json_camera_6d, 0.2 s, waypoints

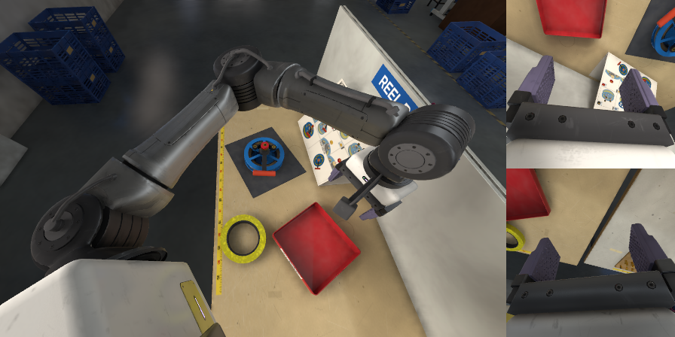R 398 353 237, 0 49 87, 61 69 -39, 94. L 216 53 365, 0 49 87, -46 -77 44, 88. Head 52 60. Camera 742, 0 -49 -87
{"right": {"position": [0.398, 0.353, 0.237], "rotation": [0.793, -0.530, 0.301, 0.610, 0.689, -0.392], "gripper": 0.094}, "left": {"position": [0.216, 0.053, 0.365], "rotation": [-0.886, 0.404, -0.229, -0.464, -0.770, 0.438], "gripper": 0.088}, "head": [0.916, 1.054]}

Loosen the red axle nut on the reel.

{"right": {"position": [0.397, 0.353, 0.237], "rotation": [0.792, -0.531, 0.301, 0.610, 0.688, -0.392], "gripper": 0.094}, "left": {"position": [0.197, 0.030, 0.406], "rotation": [-0.988, 0.133, -0.075, -0.152, -0.859, 0.489], "gripper": 0.053}, "head": [0.913, 1.053]}
